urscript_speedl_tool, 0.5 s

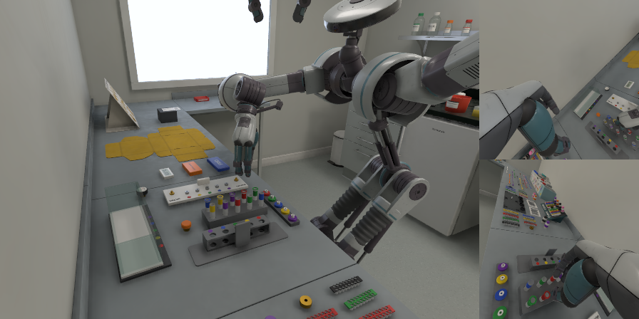R 22 389 821, -1 100 -4, -28 -4 -96, 21, tips 22 37 154, 34 78 155, 9 78 155. L 74 -40 613, 0 100 0, 99 0 16, 36, tips 21 -19 153, 22 -97 154, 8 -54 93. Base. Camera 544, 0 40 92, 100 -1 0

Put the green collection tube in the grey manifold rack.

speedl(in_tool([0.043, 0.043, 0.074, 0.01, 0.01, -0.20]), a=5) # right
rq_move(212) # right
set_thumb([0.000, 0.000, 0.000]) # right
set_index([0.000, 0.000, 0.000]) # right
set_middle([0.000, 0.000, 0.000]) # right
speedl(in_tool([0.000, 0.000, 0.000, 0.00, 0.00, 0.00]), a=5) # left
rq_move(177) # left
set_thumb([0.000, 0.000, 0.000]) # left
set_index([0.000, 0.000, 0.000]) # left
set_middle([0.000, 0.000, 0.000]) # left
set_base([0.000, 0.000, 0.000])
